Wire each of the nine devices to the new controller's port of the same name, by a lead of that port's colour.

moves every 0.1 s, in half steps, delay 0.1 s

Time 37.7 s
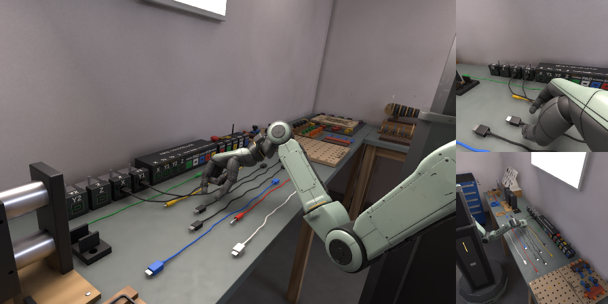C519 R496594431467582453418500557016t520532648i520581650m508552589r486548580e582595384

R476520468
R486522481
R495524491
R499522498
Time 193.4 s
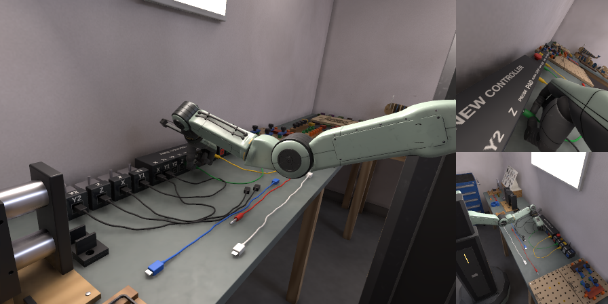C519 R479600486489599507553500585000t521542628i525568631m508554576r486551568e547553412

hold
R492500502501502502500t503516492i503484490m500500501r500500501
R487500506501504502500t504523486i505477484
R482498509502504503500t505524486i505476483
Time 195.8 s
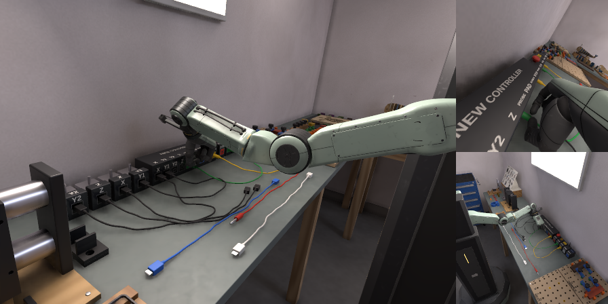C519 R479595486489599507555500584001t520542628i525569631m508554576r486551567e546550413

R534482482504470488500t502492501i499509500m500498508r500499506
R536490483505464485500t501491501i498509500m500498509r500499506
R536494483505464485500t501495500m499500507r500499507
R535496484505466485500m499501505r500499506
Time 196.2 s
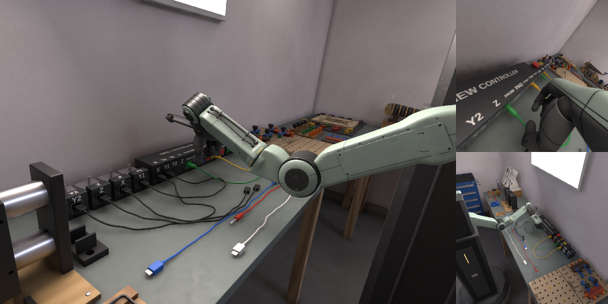C519 R486590482496600508534493594013t522533629i523579631m508552585r486550574e552563409

R523500488504478491500m500501503r500499504
R509500495502492496500m500500502
hold
Rr500500501
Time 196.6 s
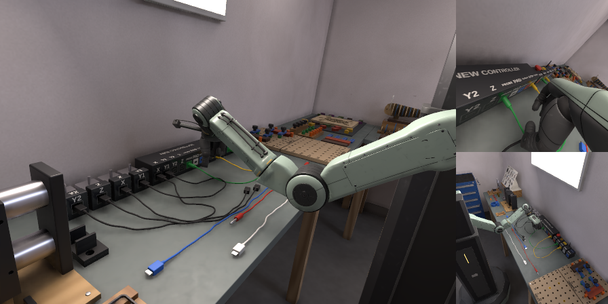C519 R490590480500599511521489597015t522532628i523580631m508552589r486548579e558571406

hold
Rt500499503i499503504
Rt500489514i497515515
Rt501473520i497532518
Rt500465515i498535511
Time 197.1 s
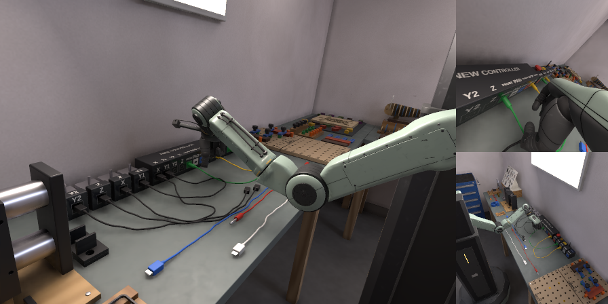C519 R490590480500599511521489597021t522529634i521586639m508552589r486548580e558570406

Rt499469505i500526501
Rt497483499
Rt497492498
R500500500
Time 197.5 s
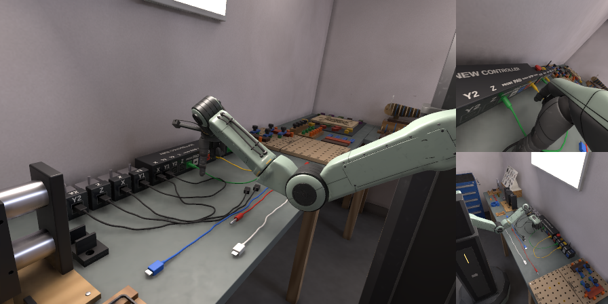C519 R490590480500599511521489597079t521490648i519624649m508552589r486548580e558570406

Rt499504501i500499501
R509496492501488495500t500508501i500496501
R522492482504470488500t500511501i500493501
R536490471506456482500t500511500i500491501
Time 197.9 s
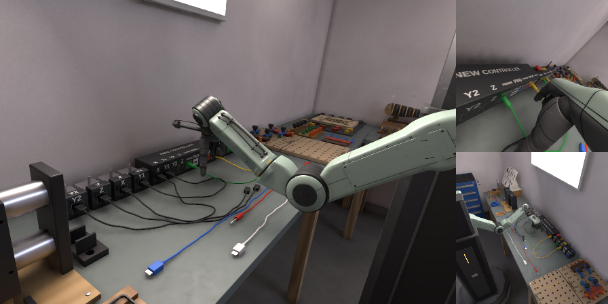C519 R491590479502599511517489598076t519492649i520623649m508552589r486548580e558571405

R545486463508446479500t500510500i500490501
R549488461510440478500t500510500i500490500
R549494461509438476500t500511500i500490500
R549498461508438474500t500511500i500490500
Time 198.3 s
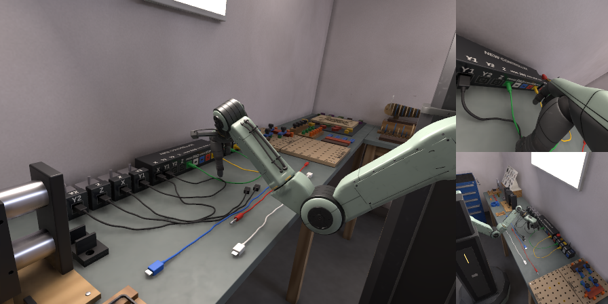C519 R500587472510597520476483596056t520506649i520610650m508552589r486548580e569583399

R551500460509440476500t500510500i500490500
R551504460509440476500t500509500i500490500
R551508460508440474500t500509500i500489500
R551516460508440474500t500509500i500489500
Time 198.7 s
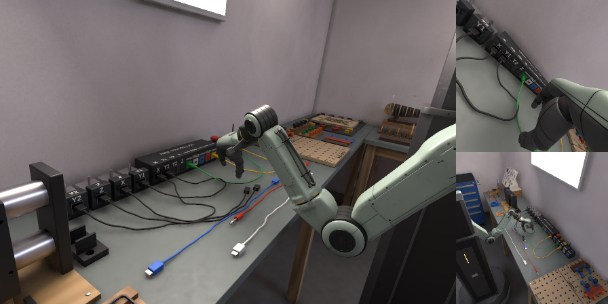C519 R512587464516593534432485572036t520519649i520596650m508552589r486548580e583593394

R552524462507440477500t500509500i500489500
R544524469506450480500t500501499i500496499
R532520476504464484500t501514497i502484497m500500498r500500498
R517514485501478490500t500501500i500497500m500500501r500500499
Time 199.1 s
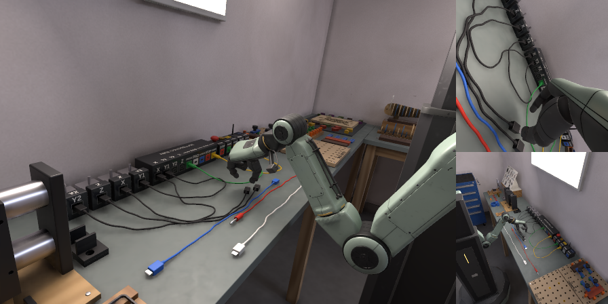C519 R522590456514587547407496535021t519528649i520584650m508552589r486548580e596599389

Rt500501501m500500501r500500501
Rt501510498i502490498m500500499r500500499
Rt500499500i500501500m500501500r500500501
Rt499498501i499503501
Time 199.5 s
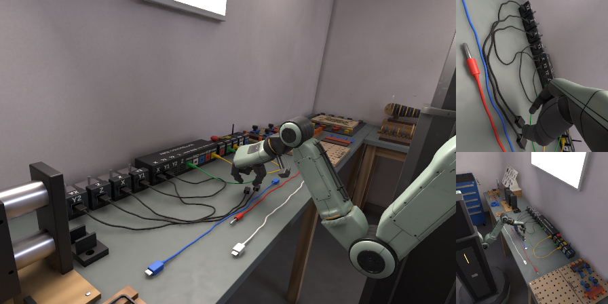C519 R525592454513586549403500526011t520535648i521577649m508552589r486549579e598600388

R499508505499498494500t499497501i499504501m500500501r500500501
R497516511496494486500t500506499i500494499m500500499r500500498
R497522514496494486500t500501500i500499500m500500501r500500499
R497524511498496489500m500500501r500500501
